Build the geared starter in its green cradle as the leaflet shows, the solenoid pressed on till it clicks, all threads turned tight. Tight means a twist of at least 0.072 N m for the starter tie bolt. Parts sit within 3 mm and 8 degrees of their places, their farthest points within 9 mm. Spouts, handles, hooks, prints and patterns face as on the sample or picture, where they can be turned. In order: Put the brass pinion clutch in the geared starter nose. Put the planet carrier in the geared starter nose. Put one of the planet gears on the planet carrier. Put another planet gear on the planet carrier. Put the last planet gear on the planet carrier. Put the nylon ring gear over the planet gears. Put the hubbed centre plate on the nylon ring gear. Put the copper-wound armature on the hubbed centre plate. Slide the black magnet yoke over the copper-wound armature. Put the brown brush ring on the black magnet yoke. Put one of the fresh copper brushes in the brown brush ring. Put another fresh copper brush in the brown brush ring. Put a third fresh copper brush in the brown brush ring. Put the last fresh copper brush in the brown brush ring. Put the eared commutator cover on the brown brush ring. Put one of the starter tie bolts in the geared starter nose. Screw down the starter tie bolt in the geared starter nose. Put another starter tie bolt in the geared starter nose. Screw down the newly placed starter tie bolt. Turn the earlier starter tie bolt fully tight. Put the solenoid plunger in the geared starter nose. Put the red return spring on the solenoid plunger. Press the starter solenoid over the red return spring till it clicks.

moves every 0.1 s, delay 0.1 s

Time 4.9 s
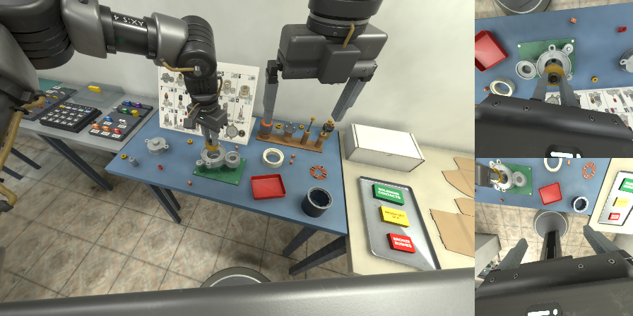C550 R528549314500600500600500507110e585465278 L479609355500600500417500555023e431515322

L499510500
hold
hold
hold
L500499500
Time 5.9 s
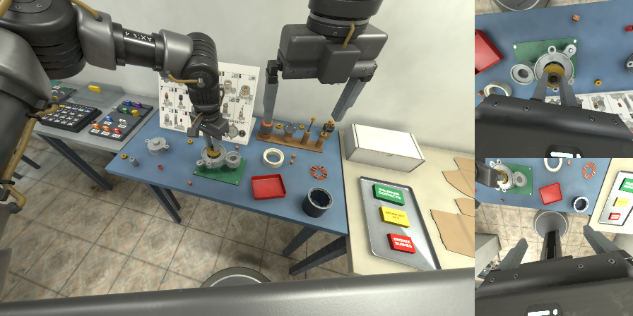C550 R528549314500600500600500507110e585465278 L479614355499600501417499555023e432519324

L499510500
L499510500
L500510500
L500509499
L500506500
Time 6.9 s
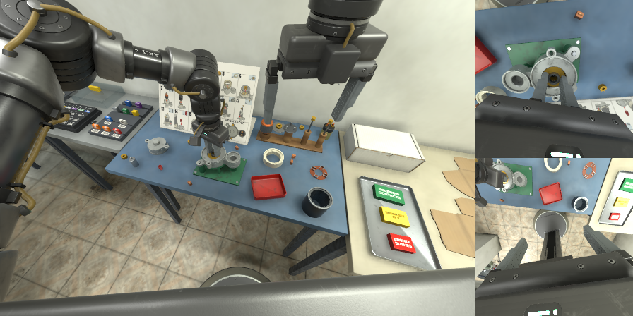C550 R528549314500600500600500507110e585465278 L479621355499600501417499555023e432524325

hold
L500500500500500500510
L500500500500500500506
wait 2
L501498499
L500494499
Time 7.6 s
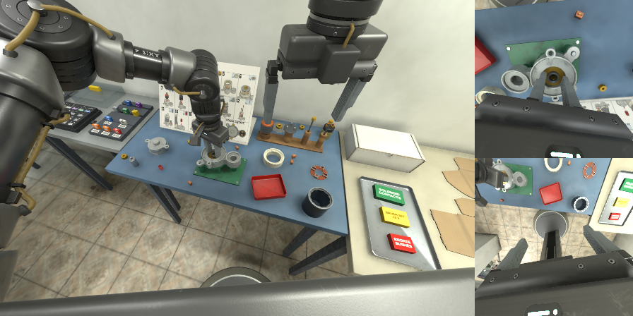C550 R528549314500600500600500507110e585465278 L479621355499600501417499555029e432524326

L500488500
L499482500
L500480500
L500484500e500488496
L500490500e501491497
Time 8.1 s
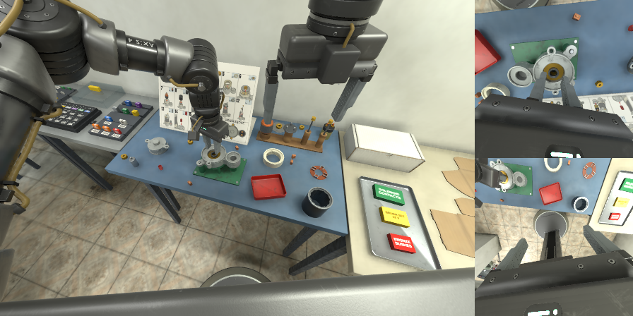C550 R528549314500600500600500507110e585465278 L479614355499600501417499555029e432519324

L500496500e501495498
hold
hold
hold
B500500499
B501500493
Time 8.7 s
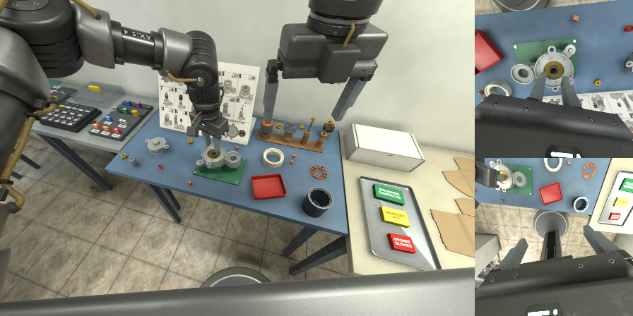C550 R528549314500600500600500507110e585465278 L479612355499600501417499555029e432518323

B504500480
R501500500 L501500500 B507500464
B509500451
L503500501 B511499441
R503500500 B512499434
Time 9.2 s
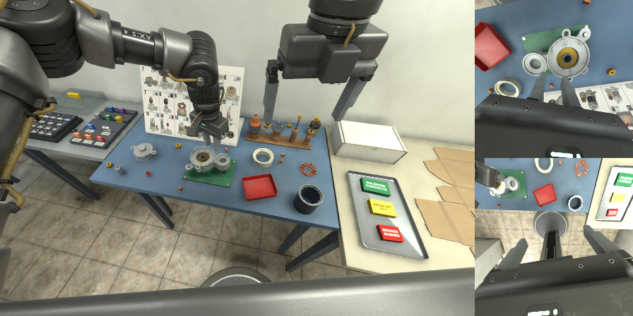C550 R528549314500600500600500507110e587465277 L479612355499600501417499555029e435518326

L501500500 B513499429
B514499427
L501500500 B514499428
R500500500 B513499432
B511499438
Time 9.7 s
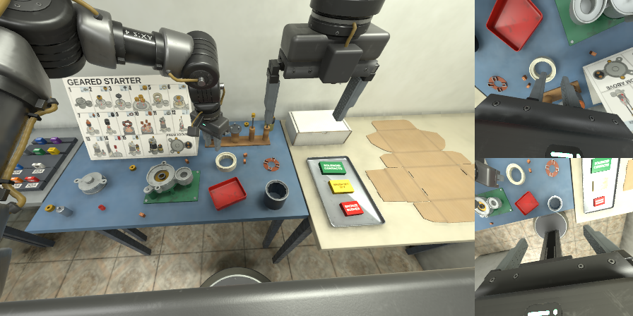C550 R529549314500600500600500507110e587465277 L480612355499600501417499555029e435518326

B510499447
L499499498 B508500460
L498499499 B505500474
R497500500 L497500500 B502500488
L497500499
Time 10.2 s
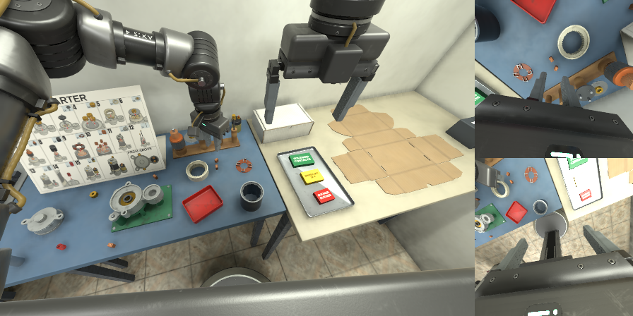C550 R529549314500600500600500507110e585465278 L479612355499600501417499555029e432518323

hold
hold
hold
hold
L499495502
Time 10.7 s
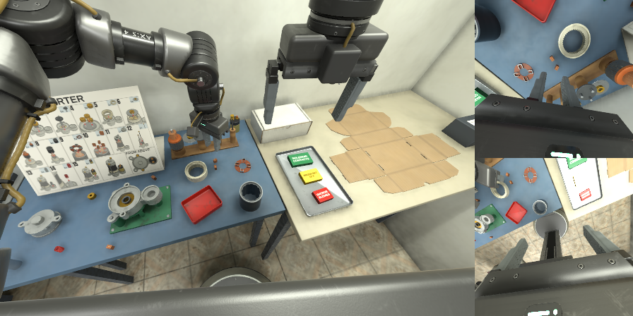C550 R528549314500600500600500507110e585465278 L479612355499600501417499555029e432518323

L496490505500500500539
L489488515
L482490526500499500500
L476495537
L473500542499499499500
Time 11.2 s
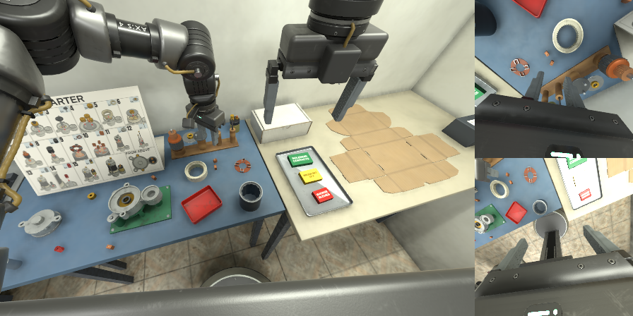C550 R528549314500600500600500507110e585465279 L474608363499600501416499555054e431517323

L475507539
L480512532500499500500
L488515519
L495513508
L499508501
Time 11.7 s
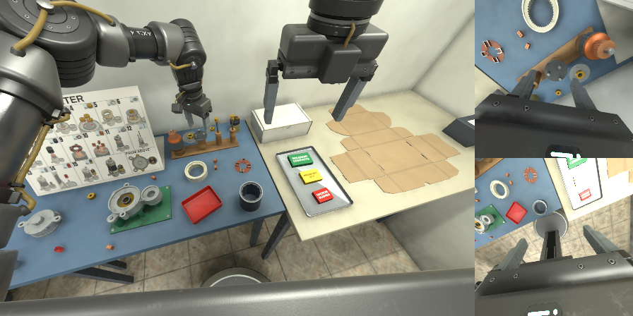C550 R528549314500600500600500507110e585465278 L464613377500600499416500554068e434524325

L499503500
hold
hold
hold
L500503500
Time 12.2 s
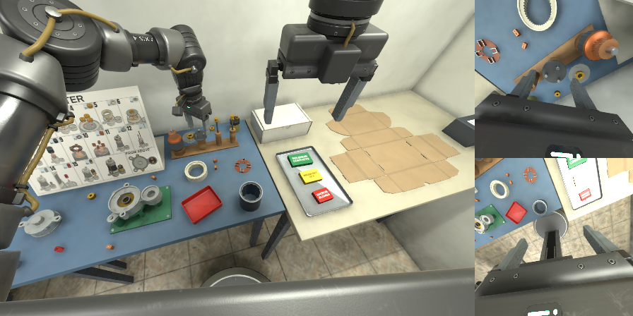C550 R528549314500600500600500507110e585465278 L464614378500600500416500554068e434525326

L499508500500500499500
L499514500
L500517500
L500514500
L500509499
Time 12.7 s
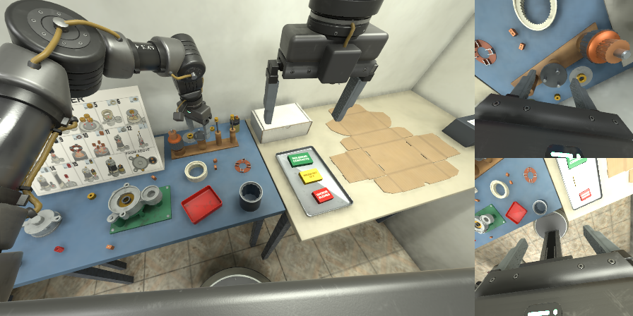C550 R528549314500600500600500507110e585465278 L464620378501600500416501554068e433529327

hold
L501501500
L500501500
L500501500500500500480
hold
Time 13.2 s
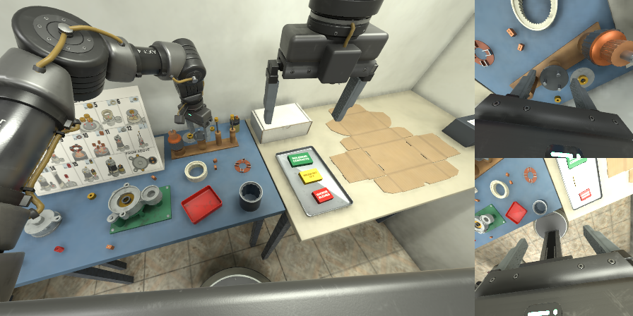C550 R528549314500600500600500507110e585465278 L464621378501600500416501554068e433530327

hold
hold
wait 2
L500496500500500500494
L500490500
L500481500
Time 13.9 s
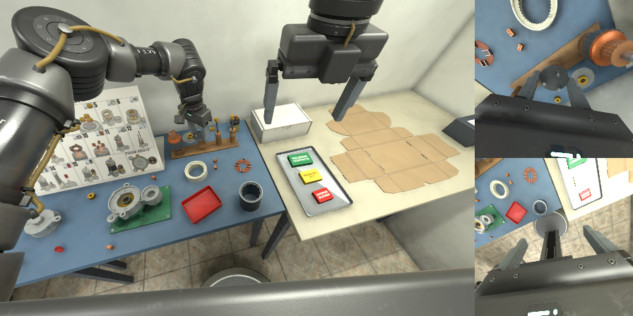C550 R528549314500600500600500507110e585465278 L464621378501600500416501554054e433529327

L500471499
L500465499
L500463500
L498468496
L494475491
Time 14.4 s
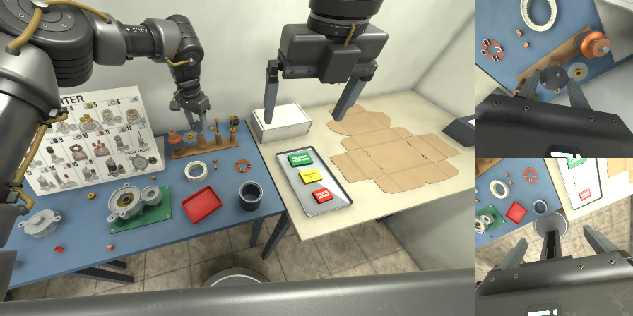C550 R528549314500600500600500507110e585465278 L464606378501600500416501554054e433519324

L486482480
L477487468
L471491458500500500500
L467495453
L467498452e448490480
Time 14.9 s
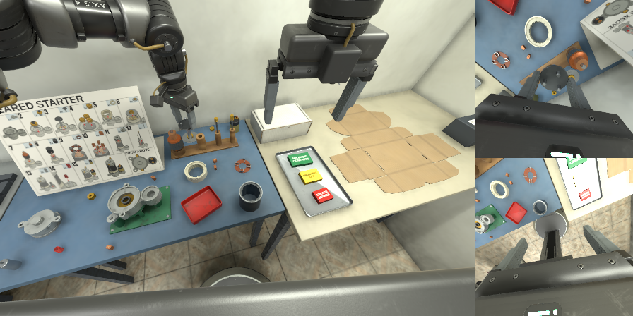C550 R528549314500600500600500507110e585465278 L454599364500600501416500554054e411512318

L468498452e451491477
L469499452e454494476
L468499452e455497475
L466500452e456499473
L466500452e459500471
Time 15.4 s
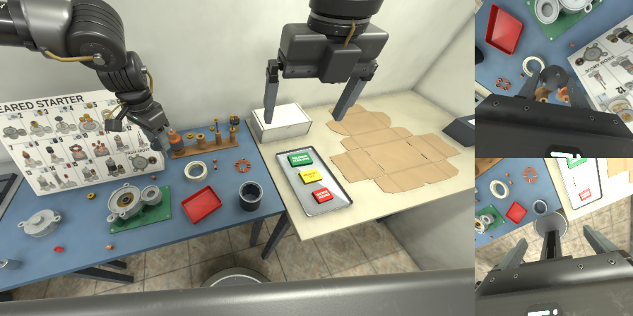C550 R528549314500600500600500507110e585465278 L438598340500600501416500554054e387509305

L467502452e460501469
L468503452e461503467
L470505455e465506469
L473508460e470509472
L479511470
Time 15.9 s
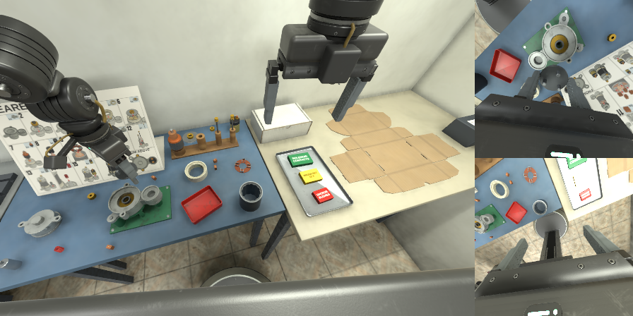C550 R528549314500600500600500507110e585465278 L422600317501600501416500554054e369511289

L489513483
L496510493
hold
hold
hold
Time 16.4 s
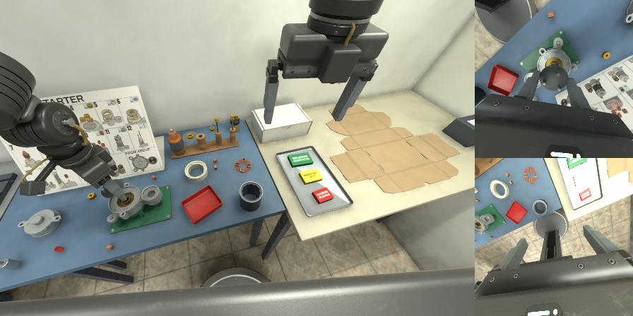C550 R528549314500600500600500507110e585465278 L418604310500600500416500554054e365514287

hold
L500502500
L500506501
L500511501
L500514500
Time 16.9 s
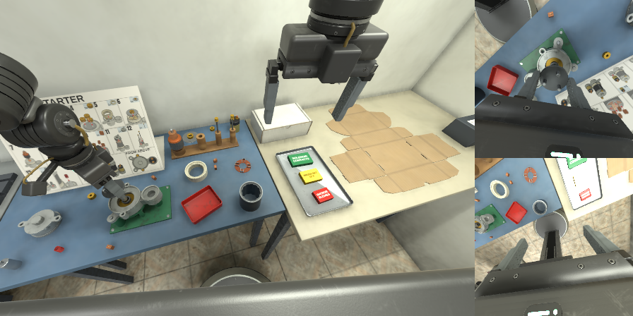C550 R528549314500600500600500507110e585465278 L418606310500600500416500554054e365516288

L500516500
L500517499
L500517500
L500517500
L500516500
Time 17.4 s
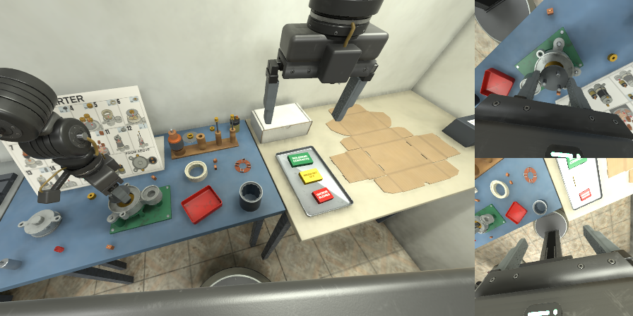C550 R528549314500600500600500507110e585465278 L418614310500600500416500554054e365522292

L500514499
L500511500
L500507500
L500504500
Le500498500
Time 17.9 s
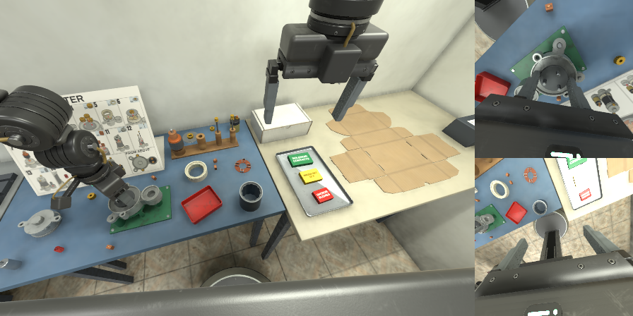C550 R528549314500600500600500507110e585465278 L418621310500600500416500554054e365526293

hold
hold
hold
L500500500500500500510
L500500500500500500504
hold
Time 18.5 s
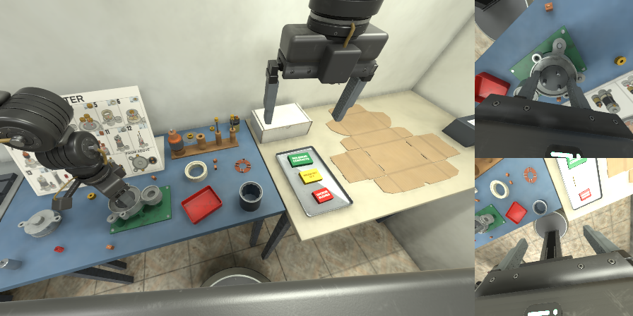C550 R528549314500600500600500507110e585465278 L418621311500600500416500554054e366526293

hold
L500497499
L500491499
L502482502501500500500
L504473505
